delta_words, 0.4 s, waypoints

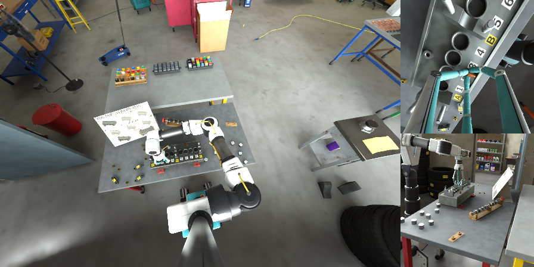R -279 1023 289, 0 100 0, 13 0 -99, 6, tips 0 -3 198, 11 5 199, -12 6 199. Base. Camera 1136, 0 89 46, 100 0 0

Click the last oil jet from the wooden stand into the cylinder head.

R right 0 ccw 1t500499500i501501501m499501501 B500500500
